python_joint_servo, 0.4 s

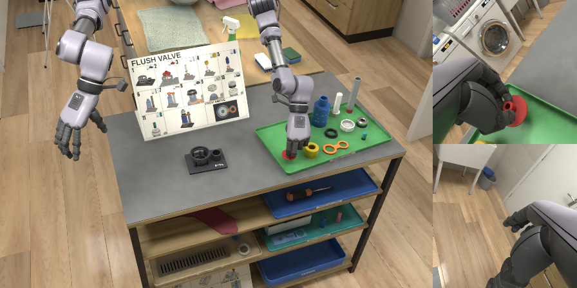R joints 44 -7 53 154 67 -143, 704 -141 1159, 0 0 -100, 87 -50 0, 96, tips 15 -12 123, 26 105 124, 5 106 125, -16 106 122, -40 102 103. L joints 9 20 53 42 -30 -32, 459 444 905, 0 1 -100, -100 7 0, 9, tips 15 -35 123, 22 -62 125, 5 -57 124, -11 -40 61, -27 -38 56. Torso joints 772. Base. Camera 1513 218 1916, -73 -2 -68, -3 100 0
right.servo_j([0.765, -0.114, 0.926, 2.685, 1.164, -2.495])
right.gripper.move(0.096)
right.move_thumb(0.015, -0.012, 0.123)
right.move_index(0.026, 0.105, 0.124)
right.move_middle(0.005, 0.106, 0.125)
right.move_ring(-0.016, 0.106, 0.122)
right.move_little(-0.040, 0.102, 0.103)
left.servo_j([0.161, 0.344, 0.918, 0.737, -0.521, -0.558])
left.gripper.move(0.009)
left.move_thumb(0.015, -0.035, 0.123)
left.move_index(0.022, -0.062, 0.125)
left.move_middle(0.005, -0.057, 0.124)
left.move_ring(-0.011, -0.040, 0.061)
left.move_little(-0.027, -0.038, 0.056)
torso.move(0.772)
base.move(0.000, 0.000, 0.000)

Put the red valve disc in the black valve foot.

right.servo_j([0.765, -0.114, 0.926, 2.684, 1.163, -2.495])
left.servo_j([0.096, 0.271, 1.223, 0.743, -0.833, -0.795])
left.gripper.move(0.000)
left.move_thumb(0.016, -0.049, 0.119)
left.move_index(0.021, -0.053, 0.122)
left.move_middle(0.005, -0.052, 0.121)
left.move_ring(-0.011, -0.041, 0.058)
left.move_little(-0.027, -0.039, 0.053)
